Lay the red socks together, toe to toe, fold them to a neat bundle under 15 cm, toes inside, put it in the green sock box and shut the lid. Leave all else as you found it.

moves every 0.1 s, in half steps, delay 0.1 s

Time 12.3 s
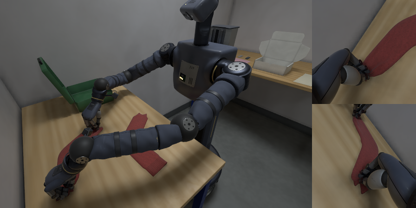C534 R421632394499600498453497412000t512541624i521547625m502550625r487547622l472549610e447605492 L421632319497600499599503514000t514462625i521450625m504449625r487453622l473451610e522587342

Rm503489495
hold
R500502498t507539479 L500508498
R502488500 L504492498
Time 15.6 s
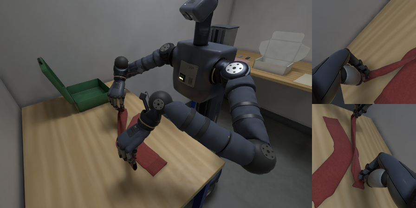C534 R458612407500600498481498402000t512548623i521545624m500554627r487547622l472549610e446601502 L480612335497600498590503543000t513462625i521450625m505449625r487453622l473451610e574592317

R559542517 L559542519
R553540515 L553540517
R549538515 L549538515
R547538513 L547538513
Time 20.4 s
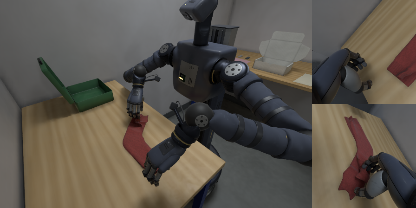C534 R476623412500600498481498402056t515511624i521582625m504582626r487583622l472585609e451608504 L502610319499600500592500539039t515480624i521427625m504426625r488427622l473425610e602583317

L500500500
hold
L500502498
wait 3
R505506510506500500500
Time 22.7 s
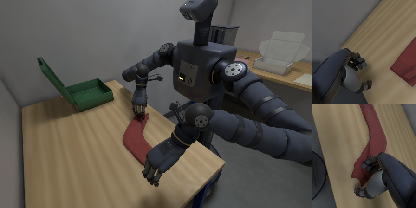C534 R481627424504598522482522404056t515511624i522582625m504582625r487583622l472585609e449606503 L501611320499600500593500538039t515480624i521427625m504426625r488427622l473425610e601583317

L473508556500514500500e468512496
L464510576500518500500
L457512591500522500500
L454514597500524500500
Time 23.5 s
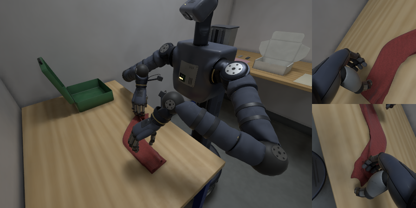C534 R481627424504598522482522404056t515511624i521582625m504582626r487583622l472585609e449606503 L484616357499600500600501507039t515480624i521427625m504426625r488427622l473425610e574595318

L454514599500526500500
Rm501500499 L454512597500524502500
L457512595500524502500e424514530
L461516588500522502500
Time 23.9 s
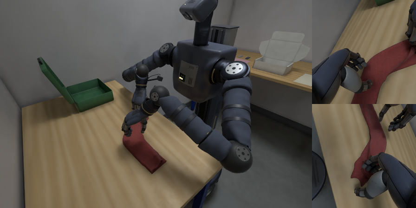C534 R481627424504598522482522404056t515511624i521582625m505582625r487583622l472585609e449606503 L474619378498600500599502488039t515480624i521427625m504426625r488427622l473425610e556600325

L472524576500516502500
Ri501500500 L484532561500510500500
Rm499500500 L494538542500506500500
L500540526
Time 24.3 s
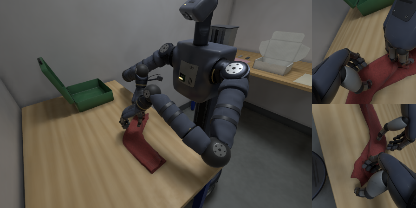C534 R481627424504598521482522404056t515511624i522582625m504583625r487583622l472585609e449606503 L470625391498600500598502480039t515480624i521427625m504426625r488427622l473425610e547604331

L503538514
Ri499500500 L502532504
L502520500
hold
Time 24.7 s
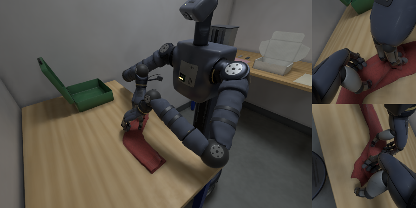C534 R481627424504598521482522404056t515511624i521582625m504583625r487583622l472585609e449606503 L470631393498600500598502479038t515480624i521427625m504427625r488427622l473425610e549607332

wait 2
L500506500
L500508500
R502498508504500498500 Lt500500501
R505498516510500497500
R507498522512500497500m500499501
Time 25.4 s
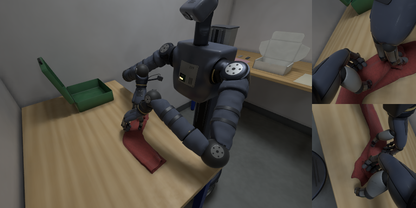C534 R482627426505597523482524405056t515511624i521582625m504583625r487583622l472585609e449606503 L470631393498600500598502479038t515480624i521427625m504427625r488427622l473425610e548608332

R509498523514500497500e484474501 L500508498
R508498526514500497500m501498500e480460503
R508496528514500497500m501496500e482460505
R508486526512500497500i500501500m501494499e486468501
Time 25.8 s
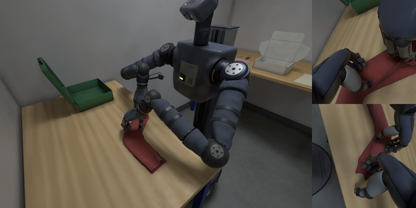C534 R484627431506594533482533407057t515511624i521582625m504584626r487583622l472585609e446599503 L470631393498600500598502479038t515480625i521427625m504427625r488427622l473425610e548608332

R505472518508500498500m500499500e484464497 Lt500499500m500500501
R503464510e484460495
R500466506e488466495
R498478502e492480498 Lt500499499
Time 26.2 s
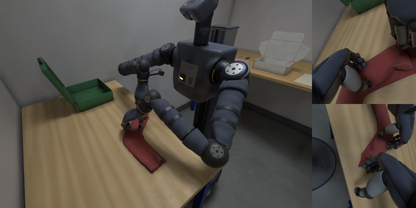C534 R485620435507593537483538409056t515511624i521582625m504582625r487583622l472585609e442592503 L470631393498600500598502479038t515480625i521427625m504427626r488427622l473425610e548607332

R498492500
hold
Lt501499500i500499500
L502504498
L502486498m500500499
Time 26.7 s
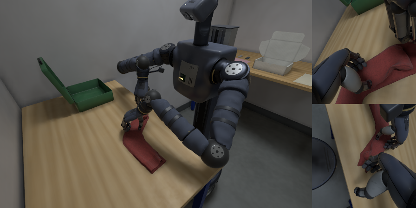C534 R485619435507593537483538409056t515511624i521582625m504582626r487583622l472585609e442591503 L470631393498600500598502479038t515480624i521427625m504427626r488427622l473425610e549608332

R498500498 L500466496
R497500490494502502500 L504448492502498500500
R493502480488504503500 L509442479500494500500t500501500
R488506469478504505500 L520454457500488500500
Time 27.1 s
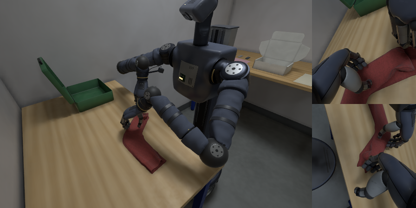C534 R484619434507594534482535408056t515511624i521582625m504582626r487583622l472585609e442591503 L471624392498600501598502481038t516479624i521426625m504427625r488427622l473425610e547603330

R484508459472506506500 L528474434500484500500
R483508453468508508500 L535486416500480500500i500501500
R481510451466508508500 L539488408500478498500e574476462
R481510453468506508500 L541488407500476498500
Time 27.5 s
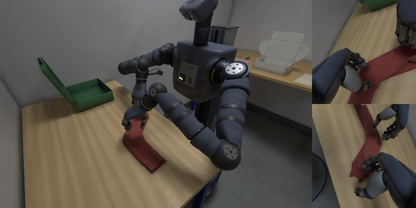C534 R481621424503599514476515404056t515511624i521582625m504582626r487583622l472585609e444595506 L477618377498600500600502493038t515480624i521427625m504427625r488427622l473425610e560599323

R484508461472506508500 L539488408500476498500
R490506473480506507500 L539490408500478498500
R495504484486504505500 L539488406500478500500
R500502492 L541488405500476500500
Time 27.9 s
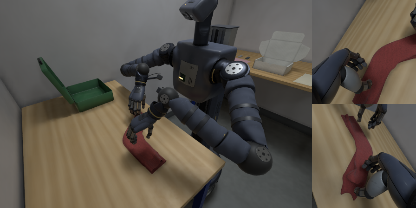C534 R477622416499600497472497404056t515511624i521582625m504582626r487583622l472585609e447599508 L485615357499600500599501511038t515480624i521427625m504427625r488427622l473425610e577594318

R500500498 L541488405500476498500
L539488408500476498500
L537488410500478498500
L534490422500480500500
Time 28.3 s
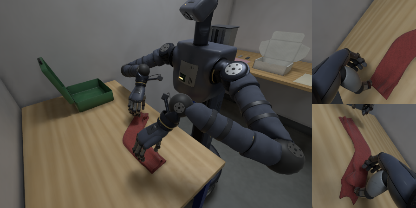C534 R477622415498600495472495404056t515511624i521582625m504582626r487583622l472585609e447599508 L494613336500600500596500528038t515480624i521427625m504427625r488427622l473425610e592588316

L526492438500484500500
L518496459500490500500
L509498477500494500500
L503498490
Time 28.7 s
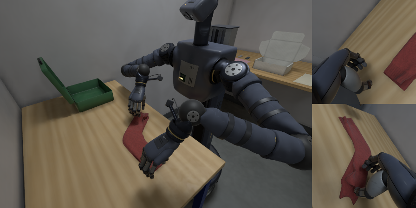C534 R477622415498600495472495404056t515511624i521582625m504582626r487583622l472585609e447599508 L499611325499600501593500538038t515480624i521427625m504427625r488427622l473425610e598585316

hold
hold
hold
R500514500
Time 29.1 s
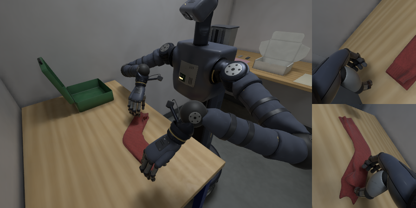C534 R477622415498600495472495404056t515511624i521582625m504582626r487583622l472585609e447599508 L499611324499600501592500539038t515480624i521427625m504427625r488427622l473425610e598585316

R500528500
R502534502
R502534502
R500532502
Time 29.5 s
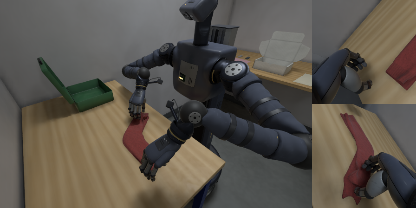C534 R477629415498600495472495404056t515511624i521582625m504582626r487583622l472585609e449602511 L499611324499600501592500539038t515480624i521427625m504427625r488427622l473425610e598585316

R500526500
R500514500
R500508502
hold
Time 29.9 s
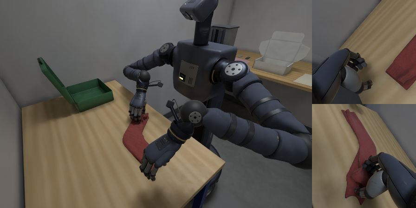C534 R477631415498600495472495404056t515512624i521582625m504582626r487583622l472585609e450603512 L499611324499600501592500539038t515480624i521427625m504427625r488427622l473425610e598585316

hold
R500506500t500505500i500495500m500495500r500495500l500495500
R500504498
R498504496i500495500m500495500r500495500l500495500
R498504494t500505500i500495500m500495500r500495500l500495500
R498504494i500495500m500495500r500495500l500495500
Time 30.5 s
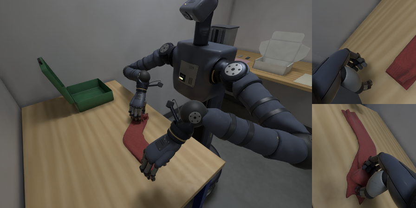C534 R477631414498600495472495404048t515514624i521577625m504577626r487577622l472579609e449603511 L499611324499600501592500539038t515480624i521427625m504427625r488427622l473425610e598585316

R498504494t501504500i500495500m500495500r500495500l500495500
R498504494t501505500i500495500m500495500r500495500l500495500
R498504494i500495500m500495500r500495500l501495500
R498504494t500505500i500495500m500495500r500495500l501495500
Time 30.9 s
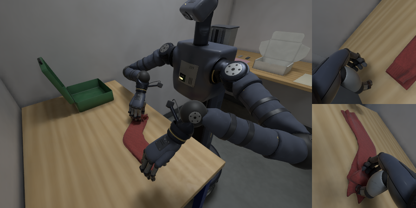C534 R477631413498600495472495404039t515518624i521571626m504571626r487571622l472572609e449603509 L499611324499600501592500539038t515480624i521427625m504427625r488427622l473425610e598585316

R498506494t500505500i500494500m500495500r500495500l500495500
R498506496t500505500i500494500m500494500r500495500l500495500
R498504496t500505500i500494500m500495500r500495500l500495500
R498504496t500505500i500494500m500494500r500495500l500495500
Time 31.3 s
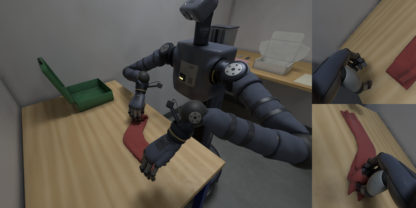C534 R477631412498600495472494404028t515522624i521565626m504565626r487564622l472566609e449604508 L499611324499600501592500539038t515480624i521427625m504427625r488427622l473425610e598585316

R498506494t500505500i500494500m500494500r500495500l500495500
R498506494t500506500i500493500m500494500r500495500l500495500
R498504496t500506500i500493500m500494500r500495500l500495500
R498506496t500506500i500493500m500494500r500494500l500495500
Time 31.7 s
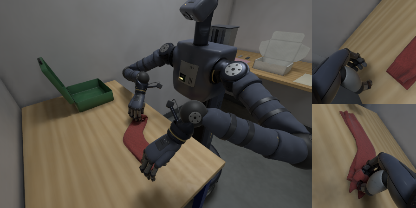C534 R476631411498600494472494404016t515527625i521558626m504558626r487558622l472559609e449604507 L499611324499600501592500539038t515480624i521427625m504427625r488427622l473425610e598585316

R498506496t500506500i500492499m500494500r500494500l500495500
R498506496t500507499i500492498m500494499r500494500l500494500
R498506496t500508499i500493498m500494499r500494500l500494500
R498504496t500504499m500494499
